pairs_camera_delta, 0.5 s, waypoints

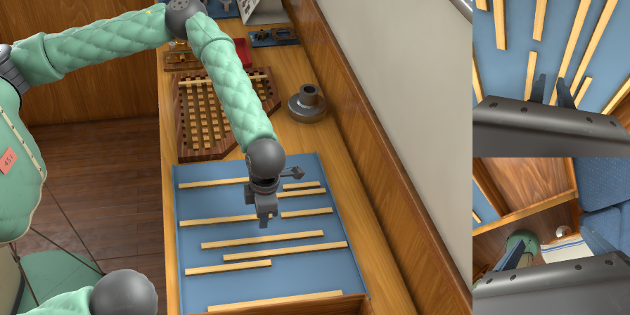R -147 339 793, 0 71 70, 2 70 -71, 110. L 63 150 1224, 0 71 70, 14 70 -70, 23. Base. Camera 1871, 0 -71 -70

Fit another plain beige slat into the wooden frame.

R: position x=+0 y=-1 z=+0 | L: position x=+4 y=+29 z=-7 rotation rx=-0.3 ry=+0.2 rz=-0.1 | base forward=+0 left=+0 turn_left=+0.0
